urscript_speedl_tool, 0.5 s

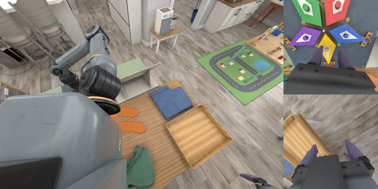R 478 559 -188, 14 99 3, 5 2 -100, 94. L -467 693 365, 0 100 0, 97 0 22, 49. Base. Head 86 63. Camera 780, 0 89 45, 100 0 0

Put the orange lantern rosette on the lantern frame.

speedl(in_tool([0.000, 0.000, 0.000, 0.00, 0.00, 0.00]), a=5) # right
rq_move(0) # right
speedl(in_tool([0.098, 0.196, 0.007, 0.01, -0.01, -0.19]), a=5) # left
rq_move(123) # left
set_base([0.000, 0.000, 0.000])
set_head([0.00, 0.00])
